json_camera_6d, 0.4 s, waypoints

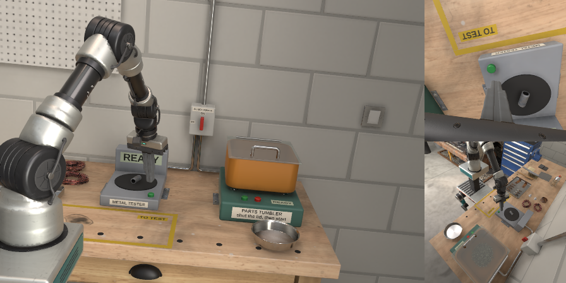R -214 125 1564, 0 86 52, -93 -19 31, 0. Camera 695, 10 -95 -29
{"arm": {"position": [-0.214, 0.125, 1.564], "rotation": [-0.361, 0.482, -0.798, -0.932, -0.189, 0.308], "gripper": 0.000}}

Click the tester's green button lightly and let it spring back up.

{"arm": {"position": [-0.206, 0.163, 1.563], "rotation": [-0.361, 0.482, -0.798, -0.932, -0.189, 0.308], "gripper": 0.000}}
